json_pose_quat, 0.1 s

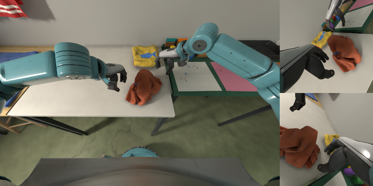R 561 -123 888, 0 0 -100, 75 66 0, 49, tips 15 15 124, 21 79 125, 4 79 125. L 447 88 903, -3 -6 -100, -94 35 0, 40, tips 15 -19 124, 21 -74 125, 4 -75 125. Base. Head 0 57. Camera 183 0 1242, 54 0 -84, 0 -100 0
{"right": {"position": [0.561, -0.123, 0.888], "rotation": [0.000, -0.412, -0.911, -0.001], "gripper": 0.049, "thumb": [0.015, 0.015, 0.124], "index": [0.021, 0.079, 0.125], "middle": [0.004, 0.079, 0.125]}, "left": {"position": [0.447, 0.088, 0.903], "rotation": [0.028, 0.571, -0.820, 0.019], "gripper": 0.040, "thumb": [0.015, -0.019, 0.124], "index": [0.021, -0.074, 0.125], "middle": [0.004, -0.075, 0.125]}, "base": [0.000, 0.000, 0.000], "head": [0.000, 1.000]}

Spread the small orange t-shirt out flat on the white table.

{"right": {"position": [0.561, -0.122, 0.883], "gripper": 0.050, "thumb": [0.015, 0.014, 0.124]}, "left": {"position": [0.447, 0.084, 0.895], "rotation": [0.027, 0.571, -0.820, 0.018], "index": [0.021, -0.075, 0.125], "middle": [0.004, -0.074, 0.125]}, "head": [-0.003, 1.000]}
